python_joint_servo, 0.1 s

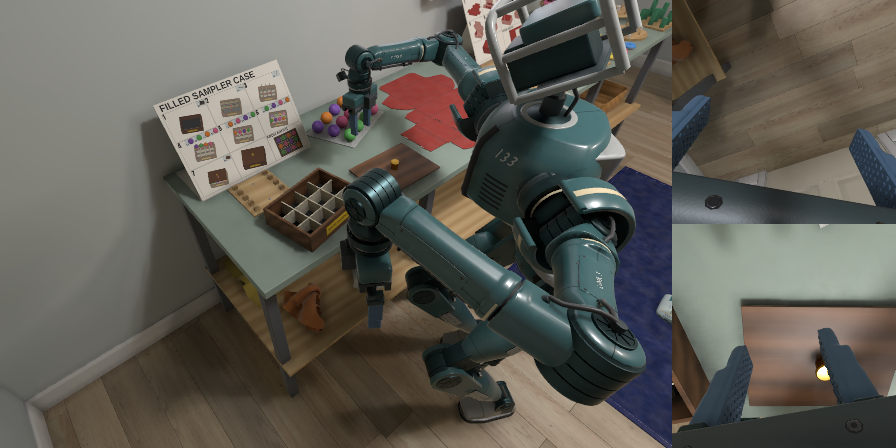R joints 115 89 -106 117 -85 98 71, 343 -417 147, -2 0 -100, -68 -73 1, 53. L joints 125 58 -102 106 -67 101 -131, 408 274 268, 0 0 -100, 0 100 0, 110. Torso joints 264. Base. Camera 473 682 842, -2 -70 -71, -100 7 -4
right.servo_j([2.000, 1.555, -1.851, 2.036, -1.487, 1.716, 1.237])
right.gripper.move(0.053)
left.servo_j([2.178, 1.012, -1.789, 1.853, -1.175, 1.769, -2.294])
left.gripper.move(0.110)
torso.move(0.264)
base.move(0.000, 0.000, 0.000)

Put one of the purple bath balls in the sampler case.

right.servo_j([1.959, 1.547, -1.843, 1.850, -1.535, 1.690, 1.053])
